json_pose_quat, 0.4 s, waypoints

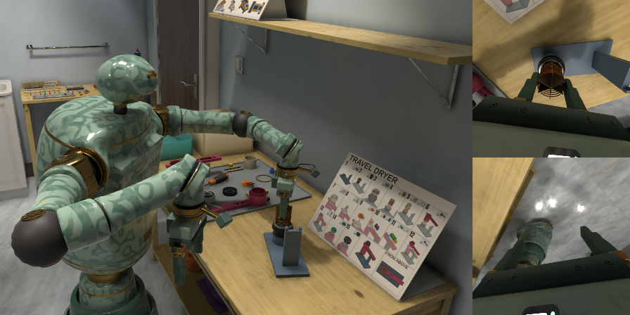R 397 -300 217, 0 0 -100, 0 -100 0, 110. L 552 162 128, 0 0 -100, 1 -100 0, 49. Base. Camera 664 -1049 792, -20 90 -38, 97 23 3
{"right": {"position": [0.397, -0.300, 0.217], "rotation": [0.001, 1.000, 0.001, 0.000], "gripper": 0.110}, "left": {"position": [0.552, 0.162, 0.128], "rotation": [0.002, 1.000, 0.006, -0.002], "gripper": 0.049}, "base": [0.000, 0.000, 0.000]}

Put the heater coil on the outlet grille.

{"right": {"position": [0.397, -0.300, 0.218], "rotation": [0.000, 1.000, 0.000, 0.000]}, "left": {"position": [0.551, 0.161, 0.118], "gripper": 0.043}, "base": [0.000, 0.000, -0.001]}
